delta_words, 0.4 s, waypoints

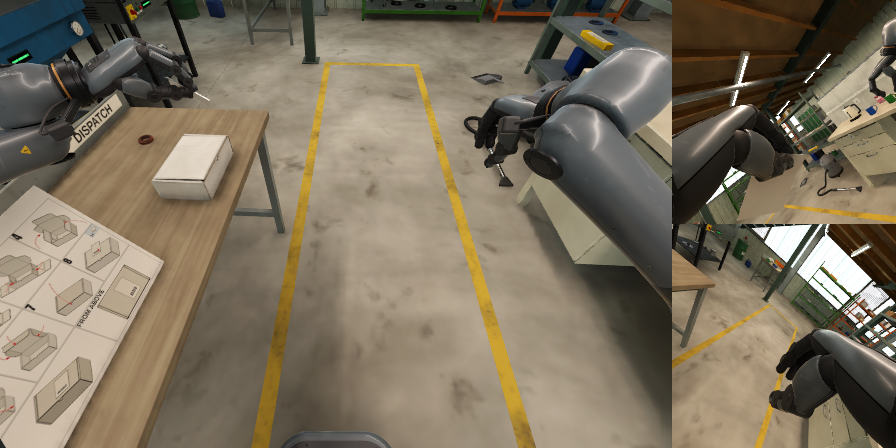R 269 314 433, 0 98 21, 1 -21 98, 26, tips 17 26 124, 25 68 124, 6 69 124, -15 69 121. L -263 241 511, 63 64 44, -53 77 -36, 0, tips 17 -43 123, 24 -55 124, 6 -53 124, -13 -51 119. Base. Head 0 50. Camera 1465, 0 77 64, 100 0 0

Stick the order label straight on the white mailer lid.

R left 2 up 1 away 1 tipaway 0t500500500i500500500m500500500r500500500 L left 2 near 1 tipaway 0t503481492i499514493m500507497r500502499 B500500446
